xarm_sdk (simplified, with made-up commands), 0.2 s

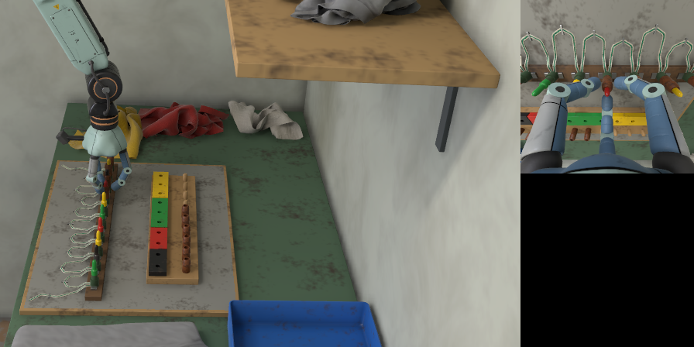R 449 60 876, 1 0 -100, 51 86 0, 24, tips 0 -19 146, 17 10 146, -17 10 146. Base. Camera 556 -1575 1861, 13 86 -50, 99 -10 8
arm.set_servo_cartesian([448.6, 59.5, 875.9, 180.0, 0.4, 149.5])
arm.set_gripper_position(141)
arm.move_thumb(0.0, -19.4, 146.3)
arm.move_index(17.3, 10.0, 146.4)
arm.move_middle(-17.4, 9.9, 146.5)
base.move(0.0, 0.0, 0.0)

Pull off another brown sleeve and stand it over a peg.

arm.set_servo_cartesian([448.6, 59.5, 864.9, 179.9, 0.5, 149.5])
arm.set_gripper_position(92)
arm.move_thumb(0.0, -15.9, 146.3)
arm.move_index(13.7, 8.2, 146.4)
arm.move_middle(-13.8, 8.1, 146.5)
